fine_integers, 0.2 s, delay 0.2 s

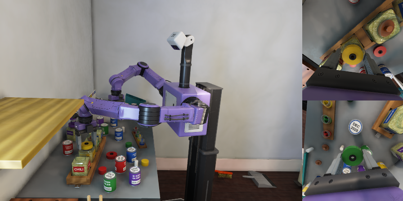R 430 -216 163, 0 0 -100, 91 42 0, 58. L 609 135 117, 0 0 -100, -87 -49 0, 70. Base. Camera 549 1180 627, -24 -94 -26, -97 24 4
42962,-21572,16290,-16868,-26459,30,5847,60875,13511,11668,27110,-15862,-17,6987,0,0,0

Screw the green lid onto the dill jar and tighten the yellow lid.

43657,-20443,16254,-16459,-26708,35,4846,60902,13537,12538,27054,-15949,-7,6970,11,0,-1
